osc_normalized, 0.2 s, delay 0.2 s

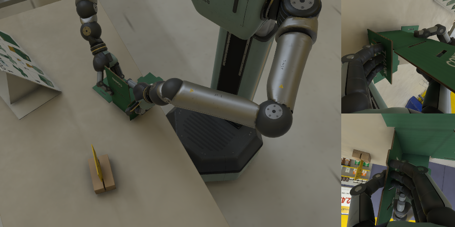R 469 -185 85, 27 76 -59, -96 16 -24, 0, tips 0 -25 143, 23 -7 143, 0 -9 142, -23 -11 141. L 461 -100 111, -5 -65 -76, -4 -75 65, 58, tips 0 39 145, 23 -36 146, 0 -36 147, -23 -37 147. Camera 937 495 1198, -40 -35 -85, -66 75 0

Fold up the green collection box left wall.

[-0.001, 0.003, 0.001, 0.000, 0.000, 0.000, 1.00, 0.000, 0.000, 0.000, 0.000, 0.000, 0.000, 0.000, 0.000, 0.000, 0.000, 0.000, 0.000, -0.012, -0.020, -0.002, 0.001, 0.012, 0.016, 0.06, 0.000, 0.000, 0.000, 0.000, 0.000, 0.000, 0.000, 0.000, 0.000, 0.000, 0.000, 0.000]
